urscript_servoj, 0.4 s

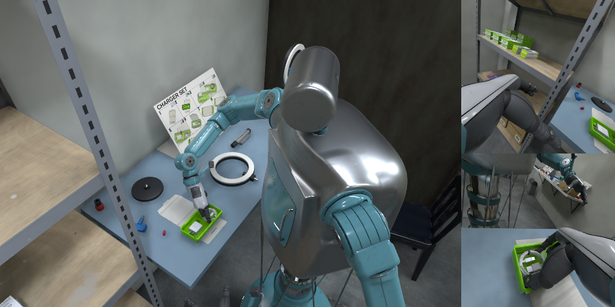R joints 34 56 -60 103 93 -61 -54, 310 -212 26, -23 0 -97, 7 100 -2, 38, tips 15 11 124, 15 84 125, 6 45 63. L joints -15 40 -11 122 62 -29 40, 372 151 126, 9 -87 -49, -99 -12 1, 96, tips 15 12 123, 21 -106 124, 4 -106 125. Torso joints 405. Base. Camera 391 576 1037, -16 -73 -67, -97 23 -1
servoj([0.5917, 0.9785, -1.0427, 1.7895, 1.6302, -1.0673, -0.9386]) # right
rq_move(155) # right
set_thumb([0.015, 0.011, 0.124]) # right
set_index([0.015, 0.084, 0.125]) # right
set_middle([0.006, 0.045, 0.063]) # right
servoj([-0.2619, 0.7027, -0.1840, 2.1372, 1.0899, -0.5095, 0.6934]) # left
rq_move(0) # left
set_thumb([0.015, 0.012, 0.123]) # left
set_index([0.021, -0.106, 0.124]) # left
set_middle([0.004, -0.106, 0.125]) # left
set_torso([0.405])
set_base([0.000, 0.000, 0.0000])

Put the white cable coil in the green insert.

servoj([0.6087, 1.0050, -1.0293, 1.8441, 1.6372, -1.0864, -0.8961]) # right
rq_move(151) # right
set_index([0.015, 0.086, 0.125]) # right
